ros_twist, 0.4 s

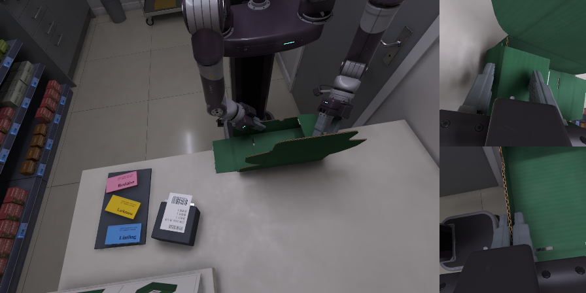R 388 -77 911, 3 70 -71, 100 -1 3, 7. L 499 110 958, 56 -38 -73, -1 -89 45, 49. Base. Camera 852 -238 1605, -50 -1 -87, 13 99 -9

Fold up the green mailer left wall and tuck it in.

right_twist: {linear: {x: 0.000, y: 0.000, z: 0.000}, angular: {x: 0.00, y: 0.00, z: 0.00}}
right_gripper: {position: 0.000}
left_twist: {linear: {x: -0.004, y: 0.088, z: 0.026}, angular: {x: -0.04, y: -0.10, z: 0.04}}
left_gripper: {position: 0.067}
cmd_vel: {linear: {x: 0.000, y: 0.000}, angular: {z: 0.000}}
